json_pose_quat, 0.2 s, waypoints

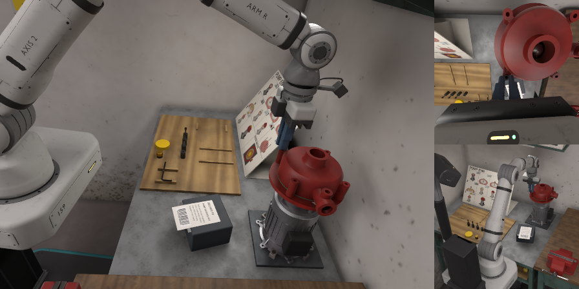R 665 96 295, 0 1 -100, 20 -98 -1, 8. Base. Camera 507 -429 637, 1 82 -58, 99 7 11
{"arm": {"position": [0.665, 0.096, 0.295], "rotation": [0.003, -0.995, -0.099, -0.001], "gripper": 0.008}, "base": [0.000, 0.000, 0.000]}

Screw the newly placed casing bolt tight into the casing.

{"arm": {"position": [0.665, 0.096, 0.294], "rotation": [0.000, -0.996, -0.090, 0.001], "gripper": 0.000}}
